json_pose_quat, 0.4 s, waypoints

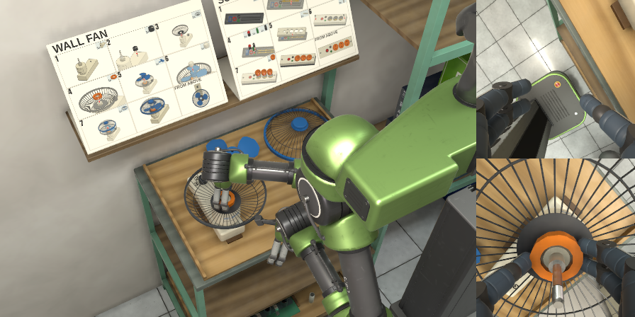R 479 269 1016, 0 1 -100, -74 67 1, 46, tips 0 -31 145, 12 31 146, -12 32 147. L 265 223 997, 3 21 -98, 79 -61 -10, 51, tips 0 35 145, 12 -34 147, -12 -34 147. Base. Camera -407 675 2354, 57 -29 -77, -47 -88 -1
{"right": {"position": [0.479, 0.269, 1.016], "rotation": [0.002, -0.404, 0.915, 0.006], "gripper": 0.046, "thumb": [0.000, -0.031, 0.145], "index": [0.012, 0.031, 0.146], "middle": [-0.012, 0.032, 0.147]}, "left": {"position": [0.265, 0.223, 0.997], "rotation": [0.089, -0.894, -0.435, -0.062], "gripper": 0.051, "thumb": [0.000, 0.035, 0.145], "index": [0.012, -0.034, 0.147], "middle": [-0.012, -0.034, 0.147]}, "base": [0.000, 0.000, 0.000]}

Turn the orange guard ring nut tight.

{"right": {"position": [0.478, 0.270, 1.015], "rotation": [-0.002, -0.401, 0.916, 0.003], "gripper": 0.051, "thumb": [0.000, -0.035, 0.146], "index": [0.012, 0.034, 0.146], "middle": [-0.012, 0.035, 0.147]}, "left": {"position": [0.266, 0.223, 0.997], "rotation": [0.088, -0.894, -0.435, -0.062], "gripper": 0.052, "thumb": [0.000, 0.035, 0.146], "middle": [-0.012, -0.033, 0.147]}}
